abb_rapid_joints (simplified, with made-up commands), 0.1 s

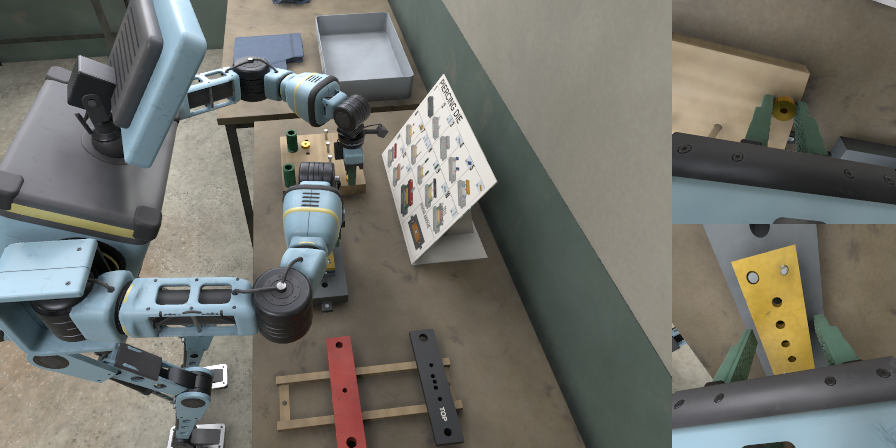R joints 116 11 -90 92 87 -89 -10, 481 11 886, 0 0 -100, 100 0 0, 66. L joints 110 39 -83 83 83 -91 44, 586 248 871, 0 0 -100, 0 -100 0, 25. Torso joints 382. Base. Camera 446 -709 1757, 7 66 -75, 99 -11 -1
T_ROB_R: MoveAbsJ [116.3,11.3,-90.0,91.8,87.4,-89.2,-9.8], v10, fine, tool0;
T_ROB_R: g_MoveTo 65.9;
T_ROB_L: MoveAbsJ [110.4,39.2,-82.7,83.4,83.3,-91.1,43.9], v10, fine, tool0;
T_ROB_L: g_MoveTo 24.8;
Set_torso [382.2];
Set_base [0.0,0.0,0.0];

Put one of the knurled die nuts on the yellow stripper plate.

T_ROB_R: MoveAbsJ [116.7,11.7,-89.7,92.1,87.9,-89.7,-9.9], v20, fine, tool0;
T_ROB_L: MoveAbsJ [110.8,39.0,-82.4,83.9,83.5,-91.7,45.1], v20, fine, tool0;
T_ROB_L: g_MoveTo 0.0;
Set_base [0.1,0.0,0.0];
